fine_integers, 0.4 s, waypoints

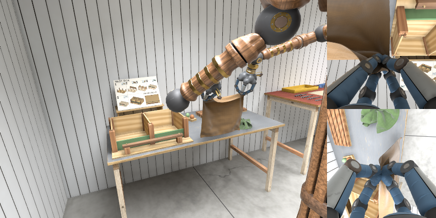R 700 -168 354, 42 -1 -91, -63 72 -30, 1, tips 0 -12 173, 11 0 172, 1 9 172, -9 -2 171. L 705 139 357, 65 -1 -76, -53 72 -45, 0, tips 0 10 181, 10 2 184, -1 -10 184, -12 -2 183. Base. Camera -408 789 683, 92 -27 -30, -31 -95 -7
70015,-16782,35431,-10196,25372,-2390,143,0,-1181,17318,1058,47,17234,51,922,17170,-893,-156,17146,70507,13864,35652,-9205,22902,-3484,0,0,953,18104,1031,190,18357,-115,-986,18370,-1214,-223,18320,0,0,0

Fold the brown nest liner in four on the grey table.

67366,-16709,33605,-10211,25393,-2383,0,0,639,15996,-1661,2,15075,-12,-1765,15020,1705,45,15101,67753,13997,34154,-9231,22929,-3456,0,0,-2641,15408,-4357,-35,13811,-14,4598,13872,4069,39,13923,-16,6,2
